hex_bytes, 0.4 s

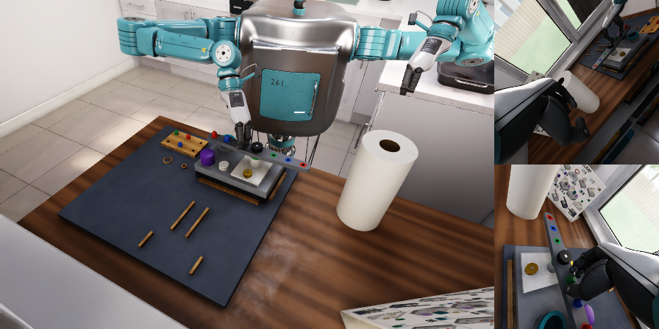R -7 499 634, -1 100 0, 23 0 -97, 25, tips 15 27 125, 24 66 126, 6 67 126. L 426 370 683, 0 100 0, 62 -1 79, 12, tips 17 -27 106, 18 -66 108, 7 -43 74. Base. Camera 650, 2 68 73, 100 -2 0

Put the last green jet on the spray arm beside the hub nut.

79F7826768008007C6BD2800800800800800800800800800800800800800800800DDD800800800800800800800800800800800800
